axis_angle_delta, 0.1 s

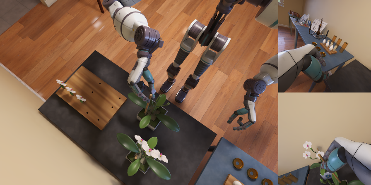R 590 -36 452, 30 78 -55, 94 -35 1, 0, tips 21 44 153, 24 69 154, 9 55 79. L 342 426 134, 74 -27 -62, -35 -94 -1, 12, tips 21 -35 153, 23 -81 155, 9 -54 93. Base. Camera 786 57 1147, -26 -19 -95, -59 81 0

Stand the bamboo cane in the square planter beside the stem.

right position: 0.1 0.2 -0.9; rotation: 0.06 0.99 -0.13 2.0; thumb: 0.1 0.8 -0.2; index: 0.1 -0.8 -0.3; middle: 0.0 0.0 0.0
left position: 0.0 0.0 0.0; gripper: 1.2; thumb: 0.0 0.0 0.0; index: 0.0 0.0 0.0; middle: 0.0 0.0 0.0
base: 0.0 0.0 0.0
